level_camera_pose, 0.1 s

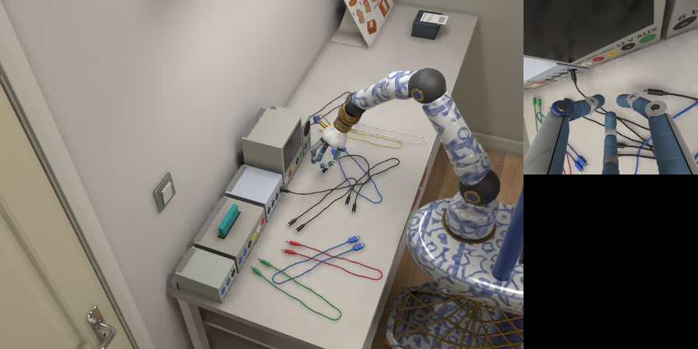R 93 1362 1399, -49 86 -13, 82 51 26, 21, tips 0 -19 146, 16 9 146, -16 9 146. Base. Camera 2287, -6 71 70, 100 8 0
R523841600451586487582551526021t500500500i500500500m500500500 B500500500

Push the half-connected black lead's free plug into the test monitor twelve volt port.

R527842605458589482579546540021
